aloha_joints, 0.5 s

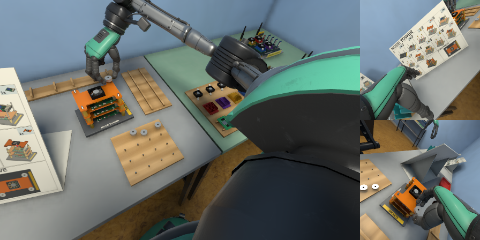R joints 70 44 -49 68 101 -89 -71, 564 -241 124, 0 3 -100, 1 100 3, 29, tips 15 25 124, 24 69 125, 6 69 125, -10 41 65, -21 39 59. L joints 59 116 -50 127 115 -48 -17, 383 371 213, 0 0 -100, -88 48 0, 96, tips 15 12 123, 21 -106 124, 4 -106 125, -13 -107 122, -28 -104 102. Torso joints 237. Base. Head -46 46. Camera 112 -58 483, 38 -50 -78, -71 -70 9
[1.030, 2.023, -0.878, 2.209, 2.015, -0.840, -0.303, 1.00, 0.015, 0.012, 0.123, 0.021, -0.106, 0.124, 0.004, -0.106, 0.125, -0.013, -0.107, 0.122, -0.028, -0.104, 0.102, 1.223, 0.764, -0.858, 1.189, 1.756, -1.560, -1.243, 0.30, 0.015, 0.025, 0.124, 0.024, 0.069, 0.125, 0.006, 0.069, 0.125, -0.010, 0.041, 0.065, -0.021, 0.039, 0.059, 0.237, 0.000, 0.000, 0.000, -0.799, 0.804]

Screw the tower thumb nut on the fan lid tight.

[1.029, 2.023, -0.878, 2.210, 2.014, -0.839, -0.301, 1.00, 0.015, 0.012, 0.123, 0.021, -0.106, 0.124, 0.004, -0.106, 0.125, -0.013, -0.107, 0.122, -0.028, -0.104, 0.102, 1.390, 0.546, -0.966, 0.806, 1.732, -1.880, -1.780, 0.30, 0.015, 0.025, 0.124, 0.024, 0.069, 0.125, 0.006, 0.068, 0.125, -0.010, 0.040, 0.066, -0.022, 0.039, 0.059, 0.238, 0.000, 0.000, 0.000, -0.799, 0.804]
